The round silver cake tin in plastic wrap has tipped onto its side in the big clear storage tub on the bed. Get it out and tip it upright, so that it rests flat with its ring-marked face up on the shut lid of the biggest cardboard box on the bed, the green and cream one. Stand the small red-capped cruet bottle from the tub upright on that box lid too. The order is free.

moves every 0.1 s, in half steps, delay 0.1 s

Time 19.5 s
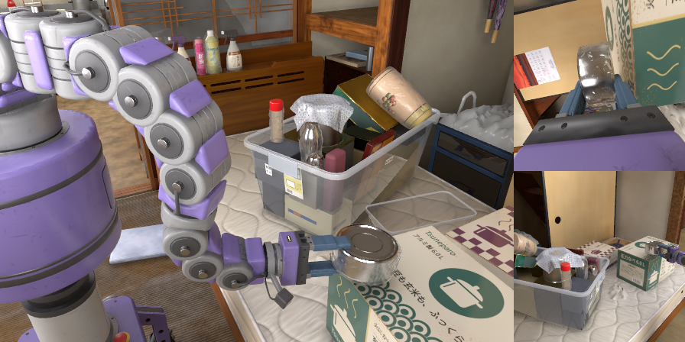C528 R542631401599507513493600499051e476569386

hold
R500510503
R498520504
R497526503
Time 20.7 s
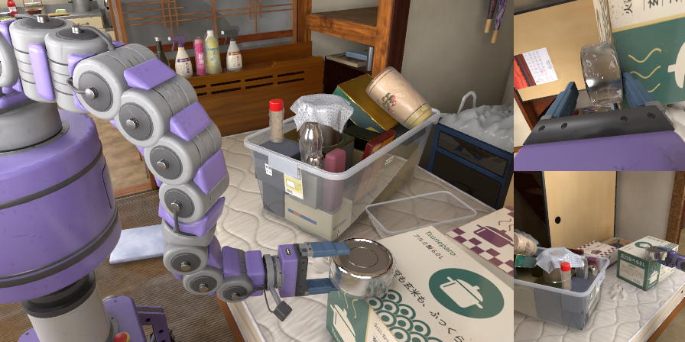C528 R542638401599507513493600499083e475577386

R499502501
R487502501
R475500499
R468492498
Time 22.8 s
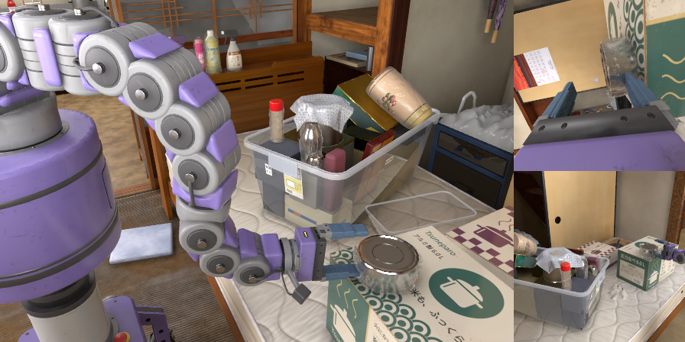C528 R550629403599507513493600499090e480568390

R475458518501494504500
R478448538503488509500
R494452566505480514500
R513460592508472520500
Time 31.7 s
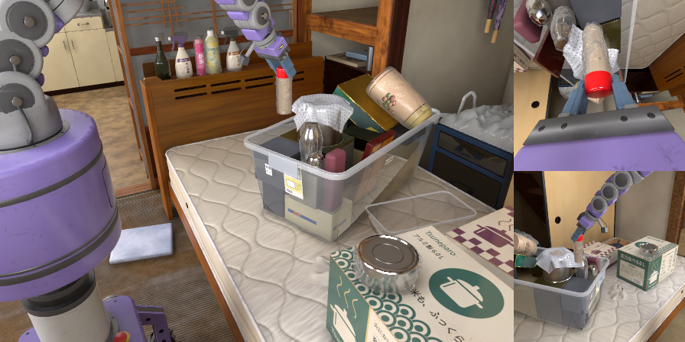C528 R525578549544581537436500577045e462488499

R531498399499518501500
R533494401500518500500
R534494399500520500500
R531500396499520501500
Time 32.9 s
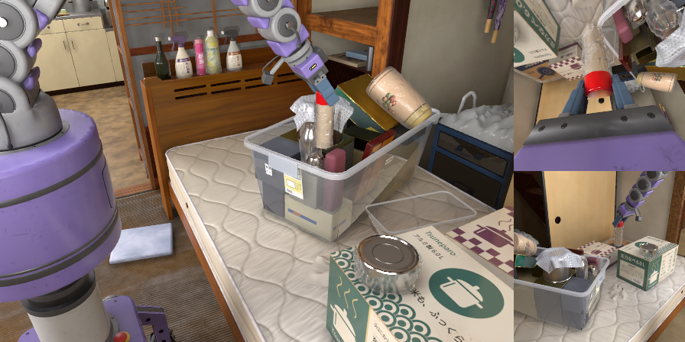C528 R546578479555582517471499596045e474481460

R531518399500518500500
R531518399499516501500
R531520399497516500500
R531524402499516499500
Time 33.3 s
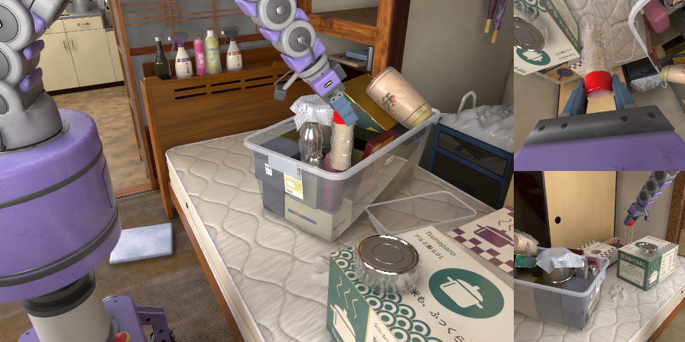C528 R553581455556582510484500599045e479483446

R528528402500516500500
R527528400499516501500
R528528402499516501500
R531528402500516500500
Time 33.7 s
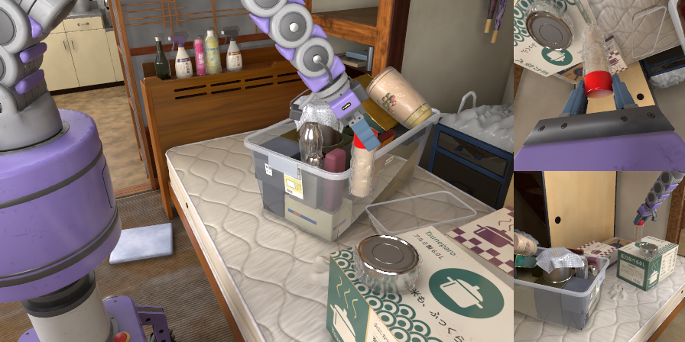C528 R559586433557582503496500600045e484488432

R531528402499518499500
R528530402499518499500
R530528403499516499500
R531526402499514499500
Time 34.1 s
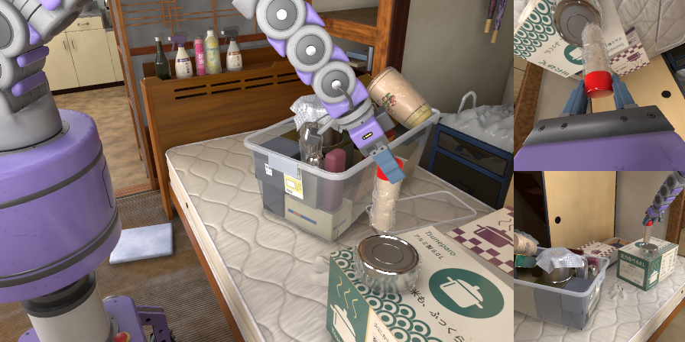C528 R566592410557582496508500600045e489495419

R528530405500516500500
R530530403500516500500
R528532407497516500500
R524538417497514500500
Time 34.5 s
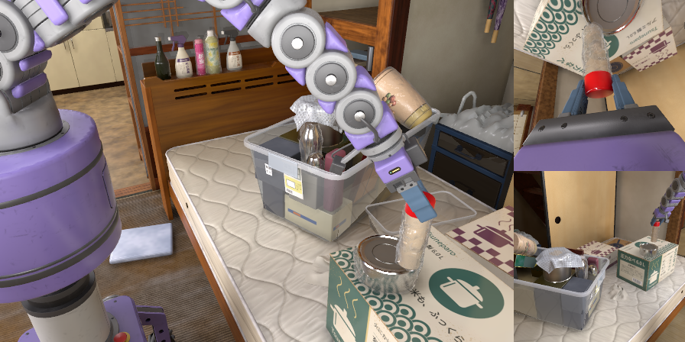C528 R572597390556582490518499598045e493505406

R516550447499510499500
R508562479
R504558496497502500500
R500552503
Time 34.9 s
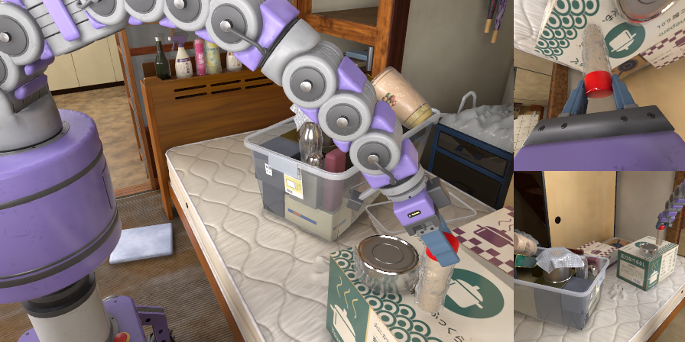C528 R576609373556582485527499596045e497518400

R498536507
R500520506
R498510504
hold
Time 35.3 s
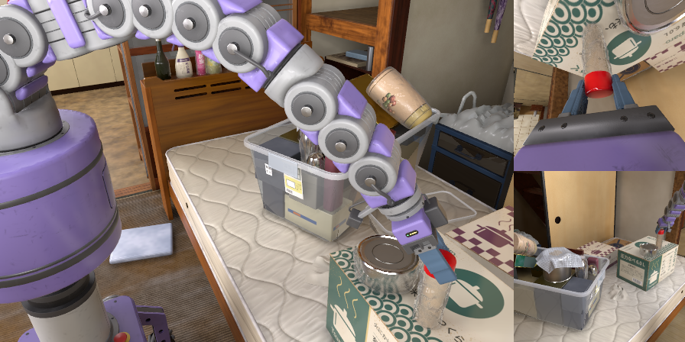C528 R576616373556582484527500596045e498524401

hold
R500512506501500501535
hold
hold
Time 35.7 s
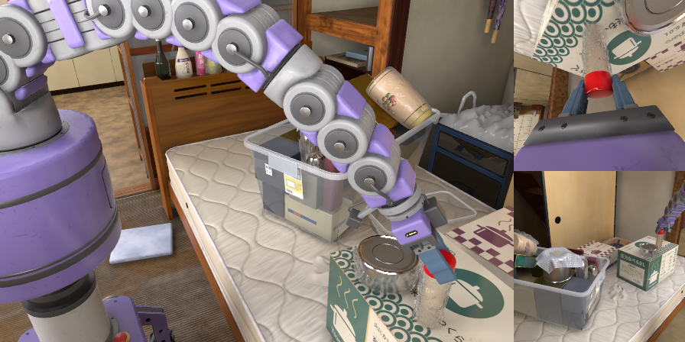C528 R576616373556581484527500596045e498524400

hold
R499500501
hold
hold
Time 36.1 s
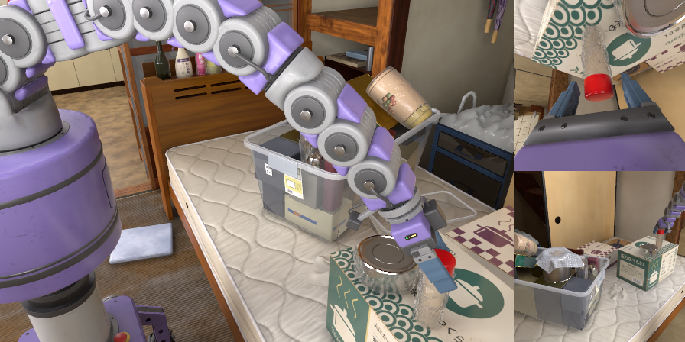C528 R576617374556582485527499596080e498525400

hold
R498496504
R496482504
R493466504
R490450504
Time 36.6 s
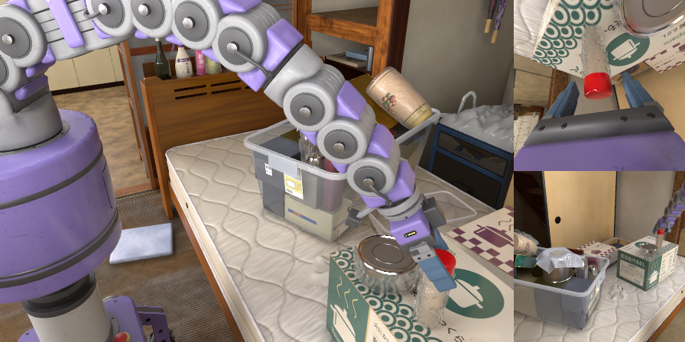C528 R576616374555582485527499596080e498523400

R489438505
R486434508
R484432509
R483432508
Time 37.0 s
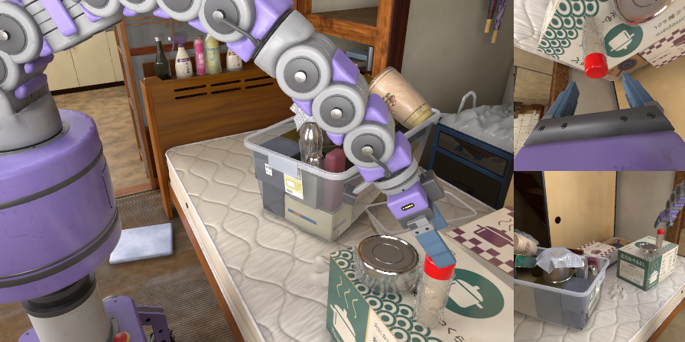C528 R574602374556582485527499596080e494511400

R486440505
R489456505
R494478508
hold
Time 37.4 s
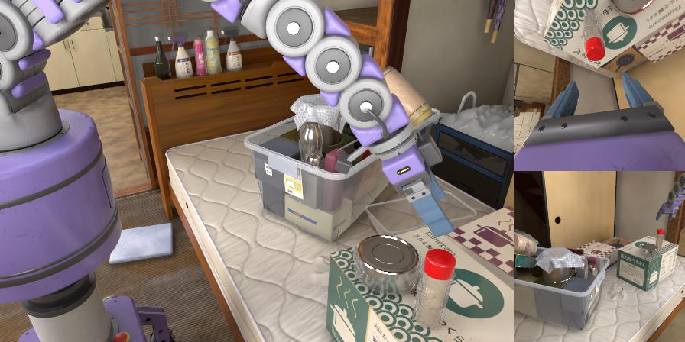C528 R571590375556582485527500596080e490499400

hold
hold
hold
hold
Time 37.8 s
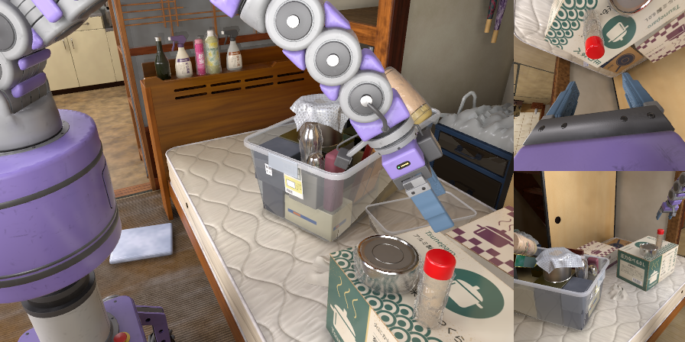C528 R570588375555582485527500596080e489498400

hold
hold
hold
hold
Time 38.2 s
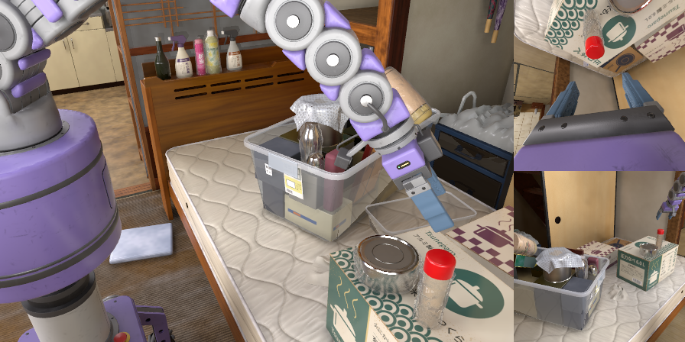C528 R570588375555582485527500596080e489498400

hold
hold
hold
hold
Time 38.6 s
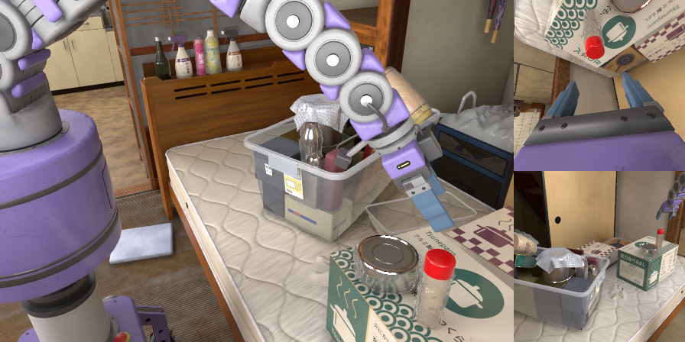C528 R570588375555582485527500596080e489498400

done
